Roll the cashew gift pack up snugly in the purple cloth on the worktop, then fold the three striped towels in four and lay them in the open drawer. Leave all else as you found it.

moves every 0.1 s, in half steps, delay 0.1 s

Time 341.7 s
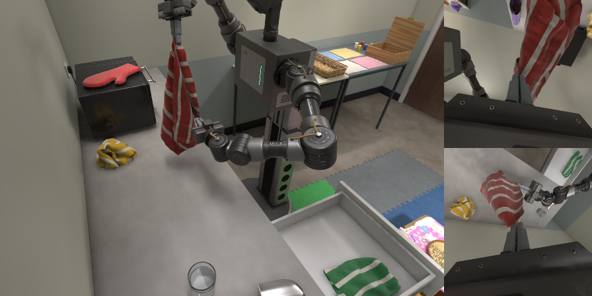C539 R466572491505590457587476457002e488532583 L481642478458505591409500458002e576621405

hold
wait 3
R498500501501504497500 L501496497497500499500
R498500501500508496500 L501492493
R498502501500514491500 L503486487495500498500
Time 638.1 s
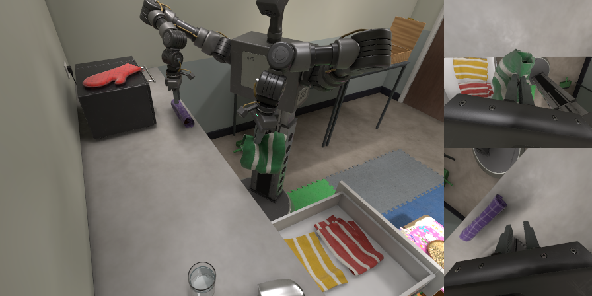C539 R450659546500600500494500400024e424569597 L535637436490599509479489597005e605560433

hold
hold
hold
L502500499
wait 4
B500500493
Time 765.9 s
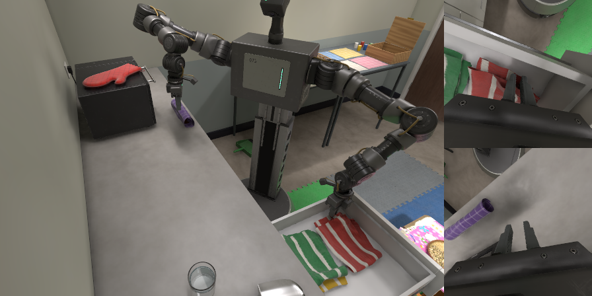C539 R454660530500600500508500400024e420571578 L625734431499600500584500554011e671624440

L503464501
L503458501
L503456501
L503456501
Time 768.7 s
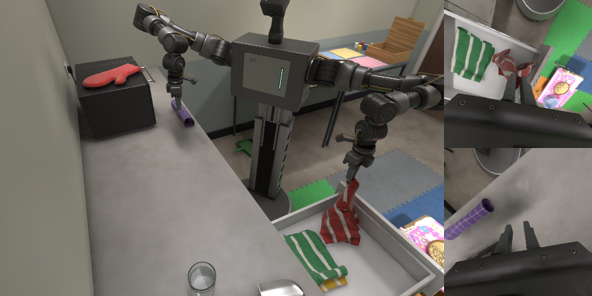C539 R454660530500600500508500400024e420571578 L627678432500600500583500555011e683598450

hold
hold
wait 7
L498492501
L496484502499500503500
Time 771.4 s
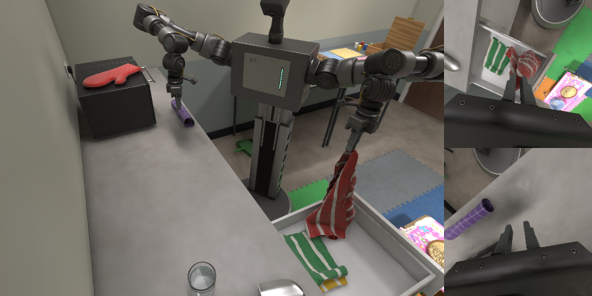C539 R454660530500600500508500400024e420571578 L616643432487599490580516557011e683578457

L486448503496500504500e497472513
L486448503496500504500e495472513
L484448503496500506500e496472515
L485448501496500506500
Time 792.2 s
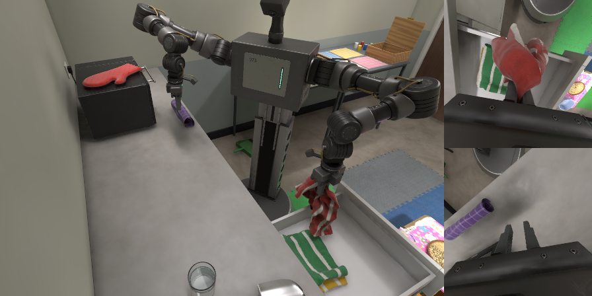C539 R454660530500600500508500400024e420571577 L597685418500600500588500547006e652592431

L497442499
L497440499500498500500
L497440499e497458513
L497442499e495448516
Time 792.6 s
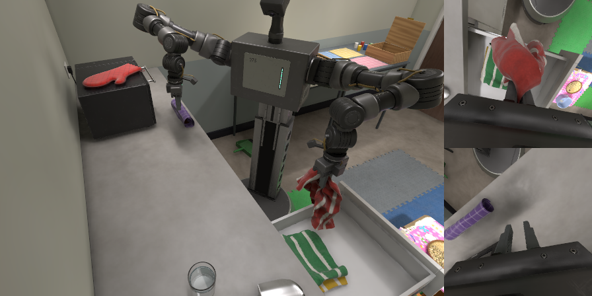C539 R454660530500600500508500400024e420571578 L596673418500600500588501548006e653586433

L497440499500498500500e495454516
L497440499e496462515
L497442499500498500500e495458518
L497442499500498500500e492450520
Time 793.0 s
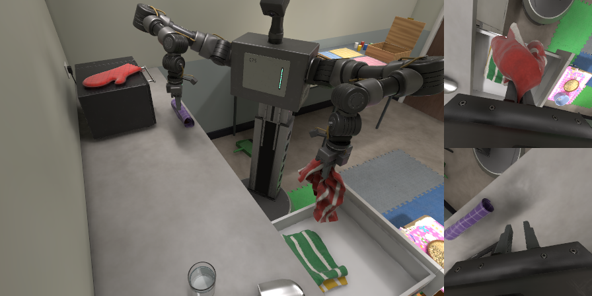C539 R454660530500600500508500400024e420571578 L596662418500600500587500549006e652577436

L500442500e495454521
L497440499500498500500e493454521
L497442499e489452523
L495440498500496500500e486454522
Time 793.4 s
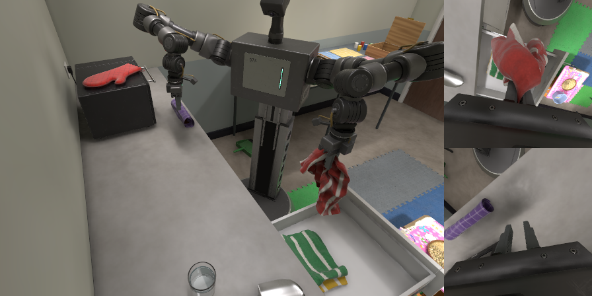C539 R454660530500600500508500400024e420571578 L595650418500600500587500550006e652568440

L485444496500496500500
L476452492502494499500
L463458487502494499500e455464509
L454466485500492500500e445460511
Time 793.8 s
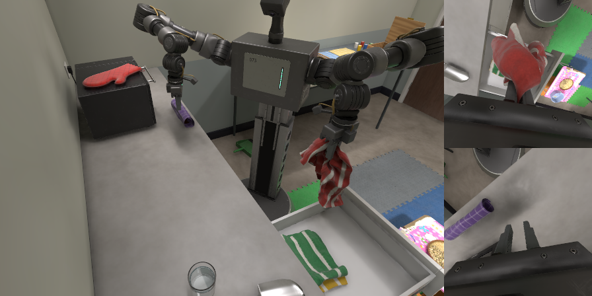C539 R454660530500600500508500400024e420571578 L593639417500600500585500552006e648560444

L452470484499492498500
L452470484500492500500
L453470485500492500500
L452470484498492501500
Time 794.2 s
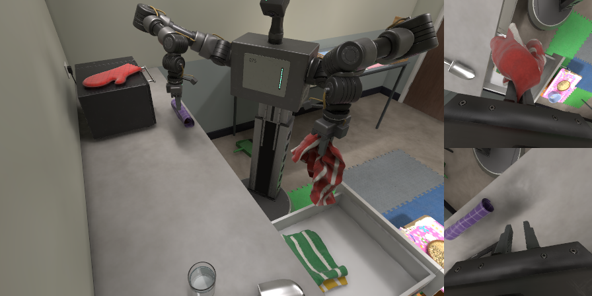C539 R454660530500600500508500400024e420571578 L583633414500600500582500557006e637554445

L452472484498492501500
L452472484500492500500
L451470486500490500500e441478511
L450472489500490500500e440474518
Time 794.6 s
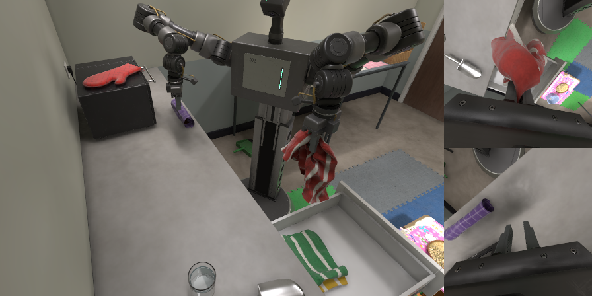C539 R454660530500600500508500400024e420571578 L575628411500600500580500561006e626551445

L448476494498492501500e442480518
L447482502500492500500
L445488507500492500500
L444492512500490500500
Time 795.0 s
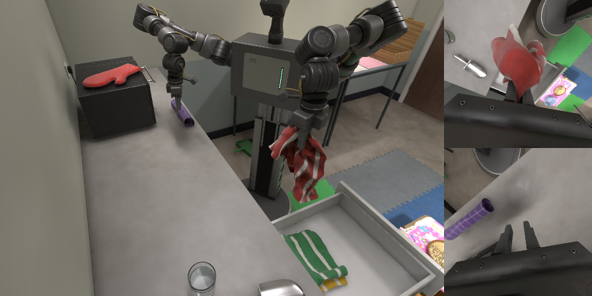C539 R454660530500600500508500400024e420571578 L564622409500600500575500566006e614547448

L444496517500490500500
L444496518500492500500
L445494516498492501500
L444496517499492503500
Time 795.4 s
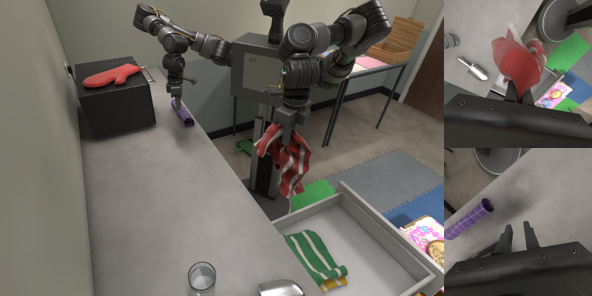C539 R454660530500600500508500400024e420571578 L552621412501600500571499571006e604547449

L444496517501492502500
L445496516500492500500
L453496514500492500500
L460496513500494500500
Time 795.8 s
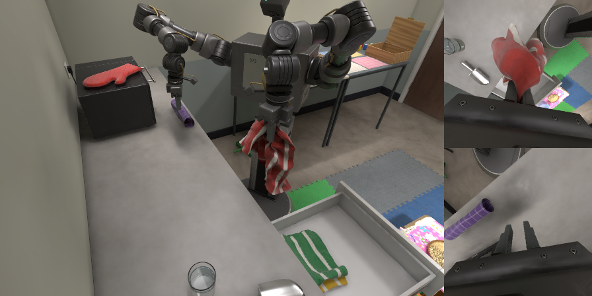C539 R454660530500600500508500400024e420571578 L541620415500600500567500574006e594548451

L471496510500494500500e472494516
L478498506e479492517
L490498503
hold
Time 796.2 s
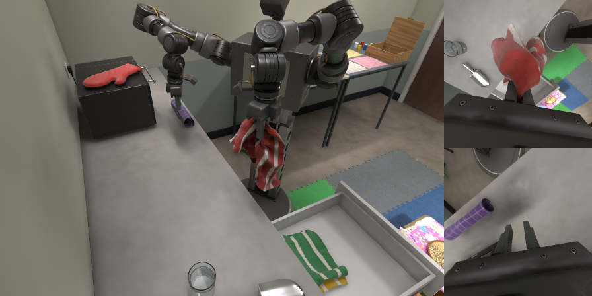C539 R454660530500600500508500400024e420571578 L534620417500600500564500577006e588548454

hold
hold
hold
hold
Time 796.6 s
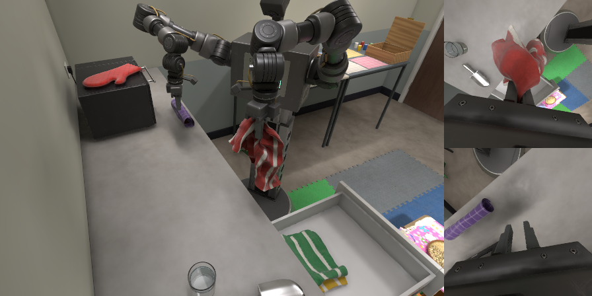C539 R454660530500600500508500400024e420571578 L534620417500600500564500577006e588548455

hold
L502500499
hold
hold
hold
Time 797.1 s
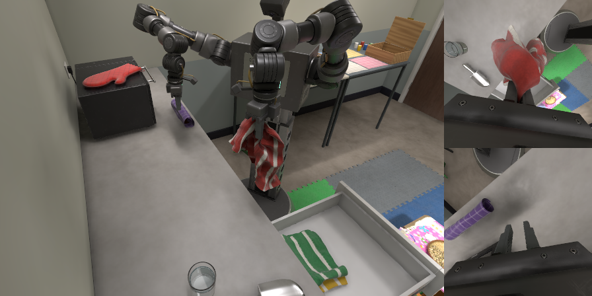C539 R454660530500600500508500400024e420571578 L534620417500600500564500577006e588548455

hold
B500500499
B500500493
B500500481
B500500467
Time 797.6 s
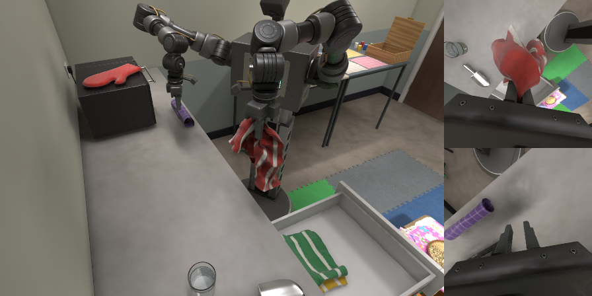C539 R454660531500600500507500400024e420571579 L533620417500600500564500577006e587548454

R497500504 L496498504 B500500455
L494498505 B500500444
R498500505 B500500436
B500500430
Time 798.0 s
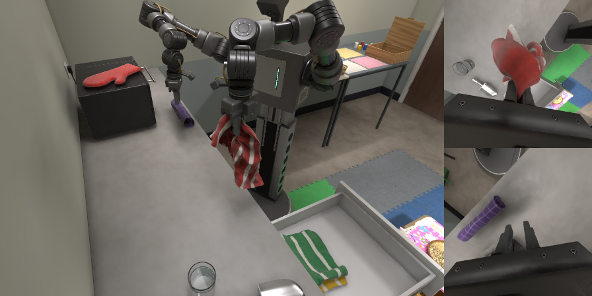C539 R451660546500600500494500400024e423571598 L514620424500600500574500568006e572548453

L501498502 B500500427
B500500426
B500500427
R501500502 B500500432
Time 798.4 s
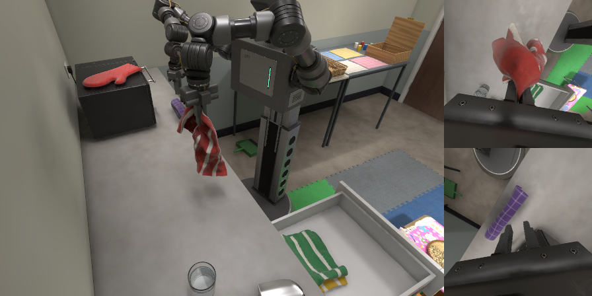C539 R449660574500600500472500404024e434571630 L484620440500600500587500550006e547548456

B500500439
B500500447
L503500496 B500500458
R500498496 L503500496501500502495 B500500470
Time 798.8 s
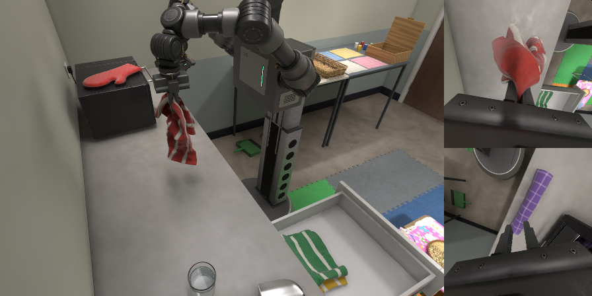C539 R453660597500600500454500411024e449572655 L461619459500600500595500532006e527548463

L502500495 B500500484
R500500496 L504500494
hold
hold
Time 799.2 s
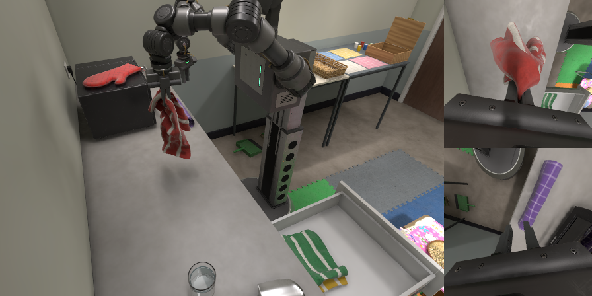C539 R455660604500600500449500414024e454572662 L456619465500600500596500527004e521548465

hold
hold
hold
hold
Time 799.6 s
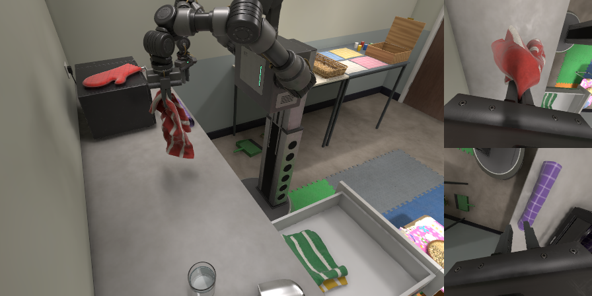C539 R455660603500600500449500414024e454571662 L456620465500600500596500527004e522548464

hold
hold
hold
hold
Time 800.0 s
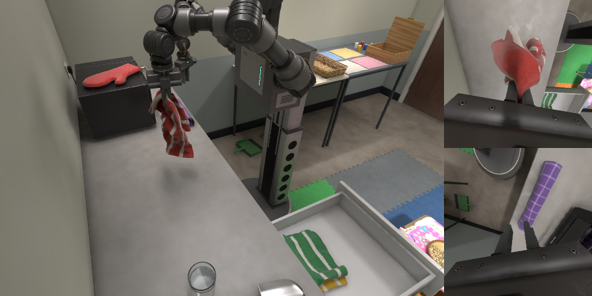C539 R455660603500600500449500414024e454571662 L456620465500600500596500527004e522548464

hold
hold
hold
hold
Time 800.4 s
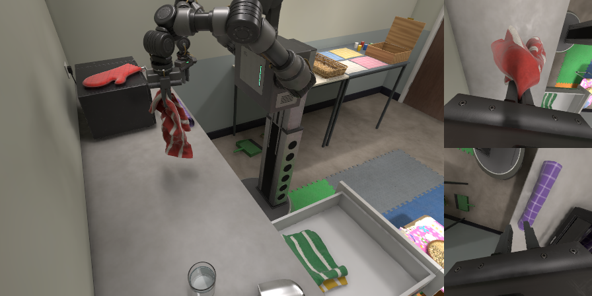C539 R455660603500600500449500414024e454571662 L456620465500600500596500527004e522548464

hold
hold
hold
hold
